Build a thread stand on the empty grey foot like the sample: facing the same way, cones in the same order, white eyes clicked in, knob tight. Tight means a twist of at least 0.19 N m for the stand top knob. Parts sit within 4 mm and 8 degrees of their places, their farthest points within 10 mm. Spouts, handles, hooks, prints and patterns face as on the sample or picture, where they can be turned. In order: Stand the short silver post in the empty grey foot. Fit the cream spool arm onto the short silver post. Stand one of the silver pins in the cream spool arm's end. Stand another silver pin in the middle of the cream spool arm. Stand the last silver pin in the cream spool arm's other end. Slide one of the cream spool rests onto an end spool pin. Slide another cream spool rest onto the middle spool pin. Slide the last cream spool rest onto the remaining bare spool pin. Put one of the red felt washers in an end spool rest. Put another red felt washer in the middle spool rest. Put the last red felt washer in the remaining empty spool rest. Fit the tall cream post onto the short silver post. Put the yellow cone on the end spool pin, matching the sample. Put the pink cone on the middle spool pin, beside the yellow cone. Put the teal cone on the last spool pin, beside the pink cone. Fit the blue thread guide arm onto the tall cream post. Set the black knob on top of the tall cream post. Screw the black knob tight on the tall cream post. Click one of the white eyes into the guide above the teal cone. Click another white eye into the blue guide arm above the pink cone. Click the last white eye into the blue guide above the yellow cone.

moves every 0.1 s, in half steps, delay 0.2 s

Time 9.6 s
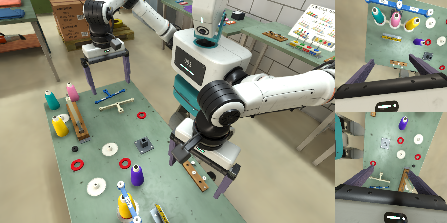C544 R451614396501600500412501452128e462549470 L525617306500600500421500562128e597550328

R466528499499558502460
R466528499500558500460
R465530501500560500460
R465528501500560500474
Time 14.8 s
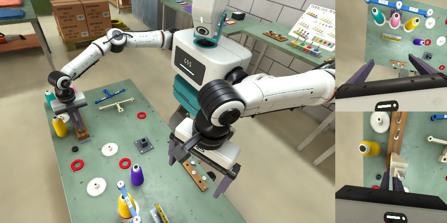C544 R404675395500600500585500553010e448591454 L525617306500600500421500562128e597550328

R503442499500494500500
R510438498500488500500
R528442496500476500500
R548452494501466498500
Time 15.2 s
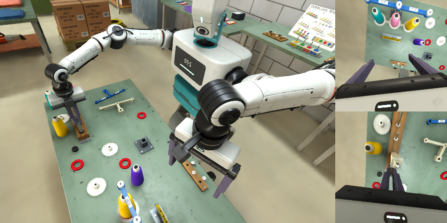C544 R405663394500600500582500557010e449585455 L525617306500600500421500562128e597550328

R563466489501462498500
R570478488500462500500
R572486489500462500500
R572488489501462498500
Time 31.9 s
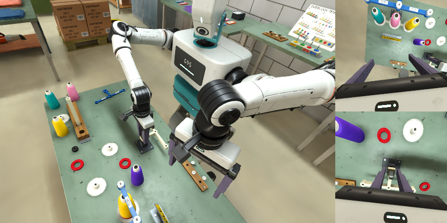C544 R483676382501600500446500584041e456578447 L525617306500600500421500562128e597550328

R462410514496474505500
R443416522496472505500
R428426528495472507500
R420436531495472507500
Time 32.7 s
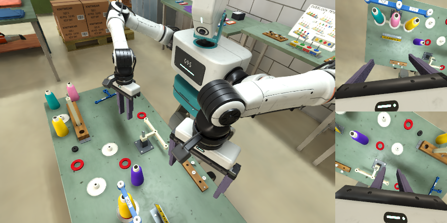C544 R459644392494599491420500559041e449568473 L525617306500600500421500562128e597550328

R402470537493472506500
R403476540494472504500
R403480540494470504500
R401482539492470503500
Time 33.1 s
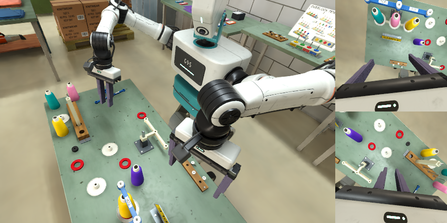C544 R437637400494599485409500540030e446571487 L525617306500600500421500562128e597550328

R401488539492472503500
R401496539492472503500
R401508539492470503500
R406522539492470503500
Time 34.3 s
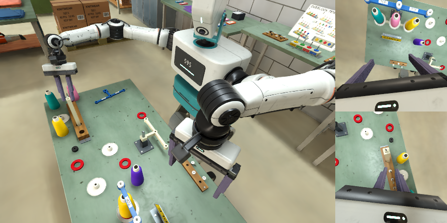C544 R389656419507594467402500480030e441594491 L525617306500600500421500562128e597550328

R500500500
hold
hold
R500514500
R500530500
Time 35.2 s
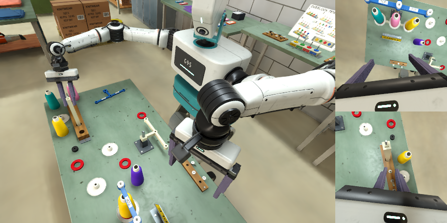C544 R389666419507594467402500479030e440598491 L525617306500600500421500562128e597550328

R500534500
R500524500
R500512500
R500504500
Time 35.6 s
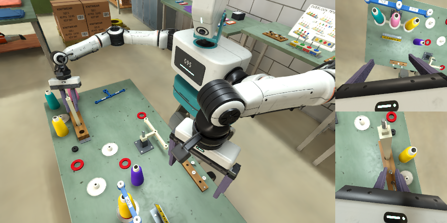C544 R389675419507594467402500479030e440602490 L525617306500600500421500562128e597550328

hold
R500500500500500500471
hold
hold
hold
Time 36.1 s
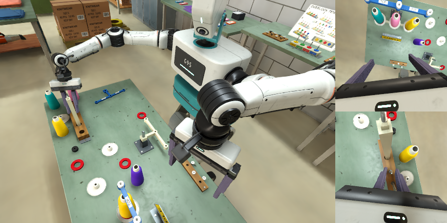C544 R389676419507594467402500479026e440602490 L525617306500600500421500562128e597550328

hold
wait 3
R500480500
R502458501
R517438501
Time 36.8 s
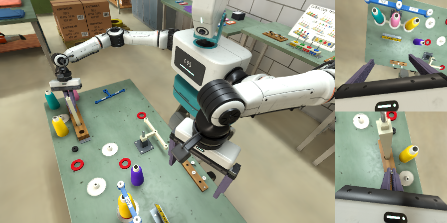C544 R389676419507594467402500479006e440602490 L525617306500600500421500562128e597550328

R536430498
R567442495
R594462494500500500500e514466564
R606480495
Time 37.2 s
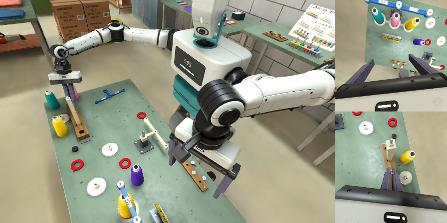C544 R394662419506594467402499479006e441595498 L525617306500600500421500562128e597550328

R609490494
R610496492
R610500490500498500500
R609500487
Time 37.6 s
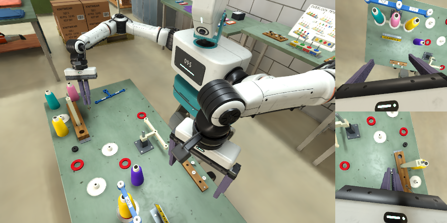C544 R417658417506594467402499480006e444591510 L525617306500600500421500562128e597550328

R609500483
R608498476
R606498469e495480476
R604496463
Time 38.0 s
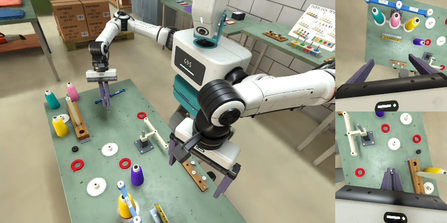C544 R441658414505594467402498479006e445589511 L525617306500600500421500562128e597550328

R601494456500500500500
R597492450
R595490444
R590490440500500500500e499472404
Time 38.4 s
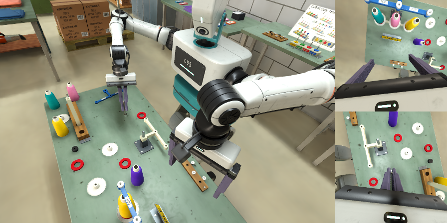C544 R464657406505594467402498479006e443584498 L525617306500600500421500562128e597550328

R588488435e508466397
R583488431
R582488428
R582492428
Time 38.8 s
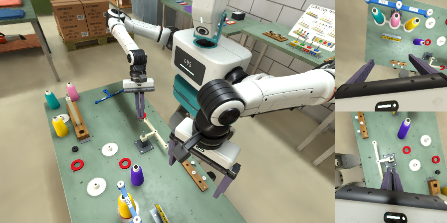C544 R484655393504594467402497479006e445578476 L525617306500600500421500562128e597550328

R580498427
R577508430499500502500
R570518436e546498411
R547528459e534506440
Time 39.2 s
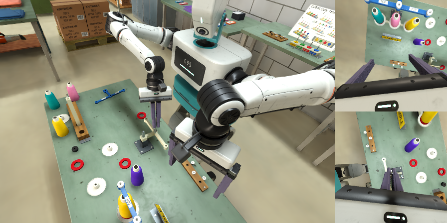C544 R502654377504595468402497479006e453576452 L525617306500600500421500562128e597550328

R520530482e513512473
R504520495
hold
hold
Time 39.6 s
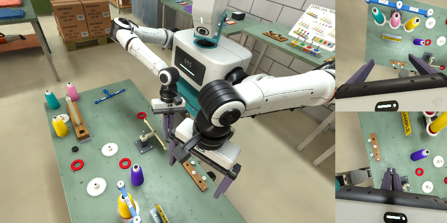C544 R511659369504594467402497479006e458577444 L525617306500600500421500562128e597550328

hold
hold
R500506500
R500510500498500499500
R500514500
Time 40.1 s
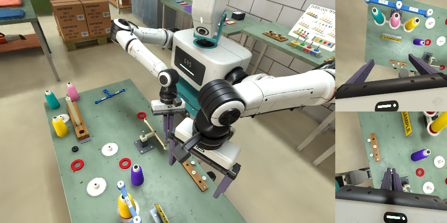C544 R511660369504594467402497479006e458577444 L525617306500600500421500562128e597550328

R498516499
R500520500
R500522500
R500522500
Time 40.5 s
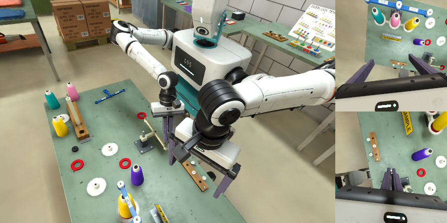C544 R511664369504594467402497479006e457579443 L525617306500600500421500562128e597550328

R500520500
R500518500
R500518500
R500524500
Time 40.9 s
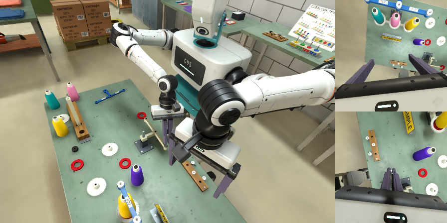C544 R511667369504594466402496479006e457581443 L525616306500600500421500562128e597550328

R499528502
R499528502
hold
R498528504
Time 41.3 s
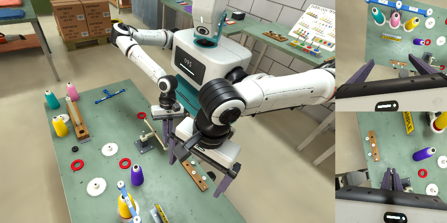C544 R511667369504594465402497479006e457581443 L525617306500600500421500562128e597550328

hold
R498526504
R498520504
R498512504
R498506504
R498502504504500502515
hold
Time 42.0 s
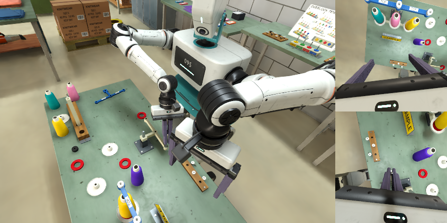C544 R511667369504594465402497479006e457581443 L525617306500600500421500562128e597550328

hold
R498502504
hold
hold
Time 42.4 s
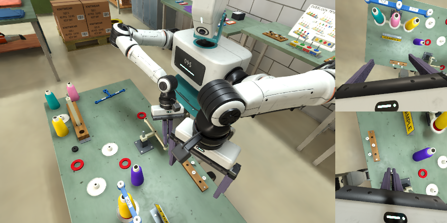C544 R510667369504594466402496479022e457581443 L525617306500600500421500562128e597550328

hold
hold
R500480500
R500460500
R500446500
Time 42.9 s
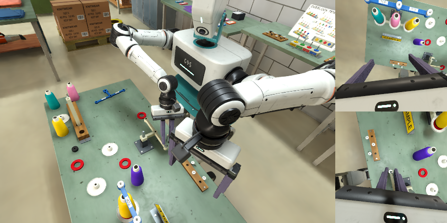C544 R510667369504594467402496479021e457580443 L525617306500600500421500562128e597550328

R498438499
R490434504
R476436512503500499500
R448450526506500500500
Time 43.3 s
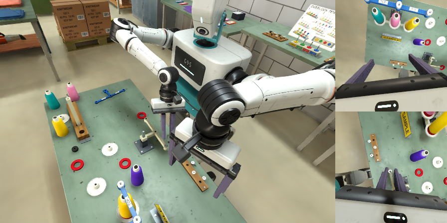C544 R510654369504594466402496479021e457575447 L525617306500600500421500562128e597550328

R421468539508500501500e471488564
R407482546508500501500
R405490547506500500500
R405496547506500500500
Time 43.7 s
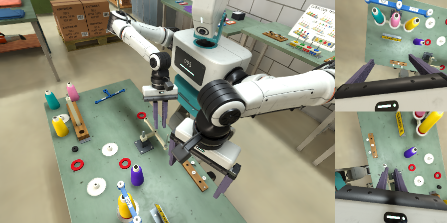C544 R497644376503595470402497479021e451572459 L525617306500600500421500562128e597550328

R405500547508500501500
R405502547508500501500
R405504547508502501508
R405506547508502501500
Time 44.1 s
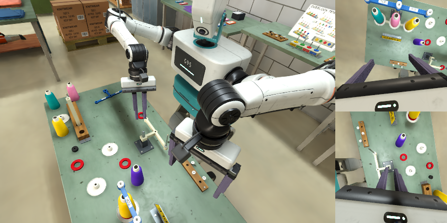C544 R473643387503597476402498478021e445576474 L525617306500600500421500562128e597550328

R405506547508500501500
R405506547507500503500e496508542
R406508548507500503500e498506536
R406508548508500501500e498506530
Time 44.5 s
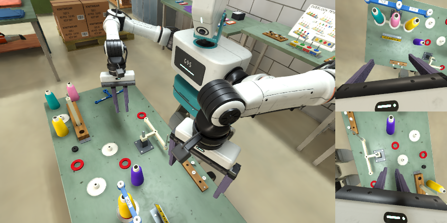C544 R454644396503598480402499479029e443580485 L525617306500600500421500562128e597550328

R405508547508500501500e497512523
R405508547507500503500e497514518
R405510547507502503500e497512512
R405512547508502501500e498508504
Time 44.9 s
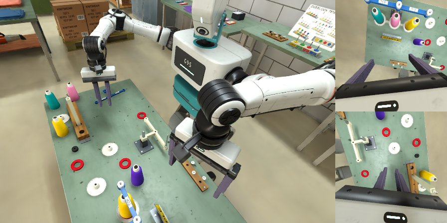C544 R433646406502599486402499478029e443582491 L525617306500600500421500562128e597550328

R405512545508500501500
R407512546507500503500
R407516546507500503500
R405518547507500503500
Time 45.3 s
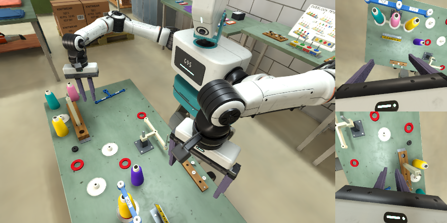C544 R412648416502600491402500479029e442585490 L525617306500600500421500562128e597550328

R405520545507500503500
R411526543507500503500
R421532539507500503500
R446532525
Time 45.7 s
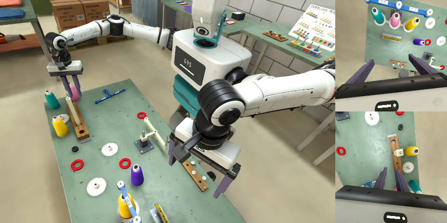C544 R392652427501600497402500479029e441589483 L525617306500600500421500562128e597550328

R471528512
R488516504501500503500
hold
R501500498
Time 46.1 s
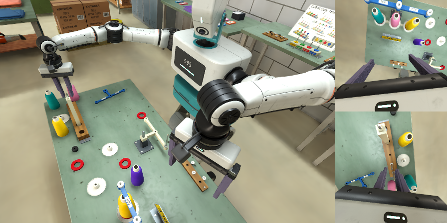C544 R382659432501600499402500479029e441592478 L525617306500600500421500562128e597550328

hold
hold
R500514500
R500530500
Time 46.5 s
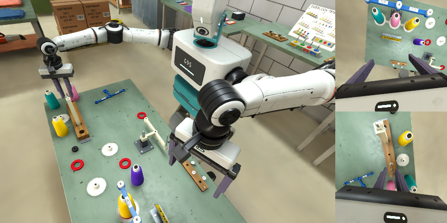C544 R382659431500600500402500479029e441592478 L525617306500600500421500562128e597550328

R498546499
R499552497
R501550498
R500544500
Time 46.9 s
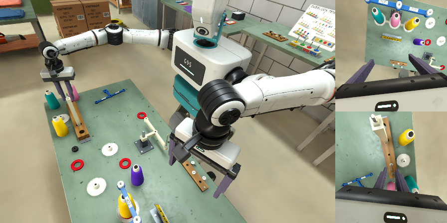C544 R382666431500600500402500479029e441597478 L525617306500600500421500562128e597550328

R500534500500502500500
R500522500
R500512500
hold
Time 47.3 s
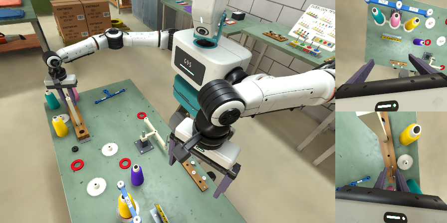C544 R382675431500600500402500480029e441600477 L525617306500600500421500562128e597550328

hold
R500498500500500500471
hold
hold
hold
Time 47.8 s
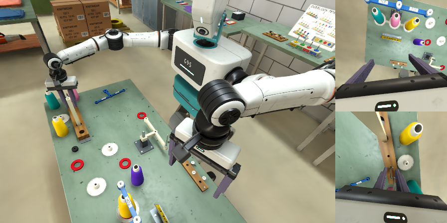C544 R382676431500600500402500480029e441601477 L525617306500600500421500562128e597550328

hold
hold
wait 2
R501480498
R503460497
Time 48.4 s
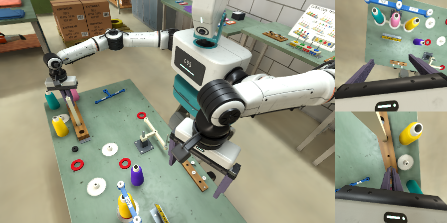C544 R382676431500600500402500480006e441601477 L525617306500600500421500562128e597550328

R516442494
R536436487
R563444479
R586460471e502464542
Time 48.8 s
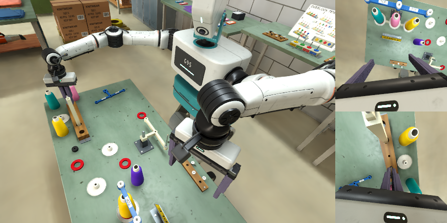C544 R384667430499600500402499480006e441594481 L525617306500600500421500562128e597550328

R596472467e505466535
R602478464e503478523
R602484464501500498500e505480515
R602486464500500500500e503482503
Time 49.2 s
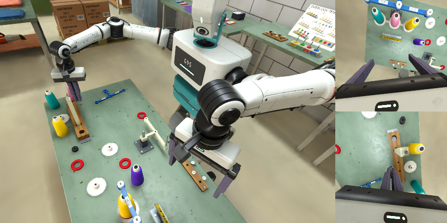C544 R403658424499600500402499480006e441587489 L525617306500600500421500562128e597550328

R602488463
R602490464
R600492464
R601494462
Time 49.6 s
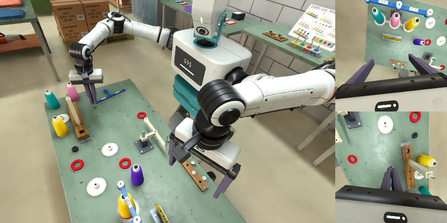C544 R425655416498600500402498480006e442584489 L525617306500600500421500562128e597550328

R602494463
R602494464500500500500
R602494464e509480454
R600496464e511480448
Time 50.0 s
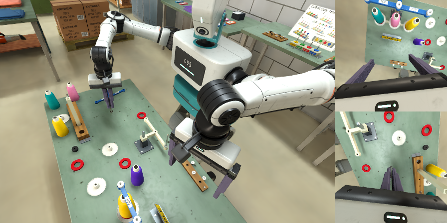C544 R447654408498600500402498480006e443581482 L525617306500600500421500562128e597550328

R600498464e513484443
R602500464498500499500e517486438
R601502462e521486433
R600506464
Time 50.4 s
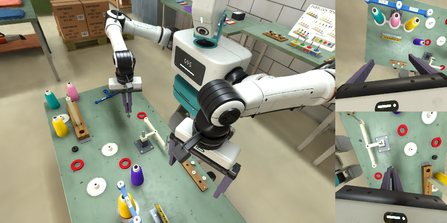C544 R470653401498600500402498480006e446577469 L525617306500600500421500562128e597550328

R596516467
R589522470500500500500
R559526479
R529526488
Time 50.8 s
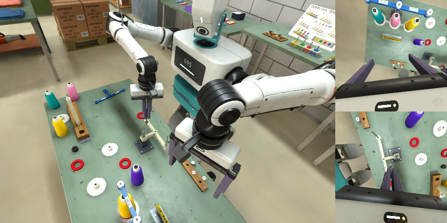C544 R491655393497600500402497480006e453576453 L525617306500600500421500562128e597550328

R509518495
hold
hold
hold
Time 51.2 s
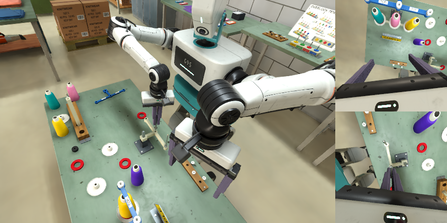C544 R498660391497600500402497480006e454577449 L525617306500600500421500562128e597550328

hold
R500506500
R500510500502500501500
R498514499
R498516499
